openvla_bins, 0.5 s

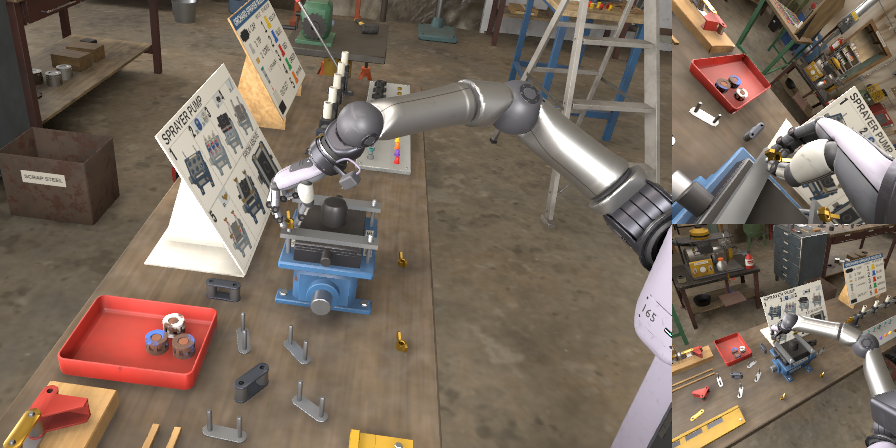R -76 -6 981, -9 85 52, -99 -13 4, 9, tips 12 28 104, 20 48 105, 5 50 105, -8 37 46. Base. Camera 677, 8 -85 -52

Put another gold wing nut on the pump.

128 128 128 128 128 128 67 127 116 130 129 139 129 128 137 129 128 128 130 128 128 128
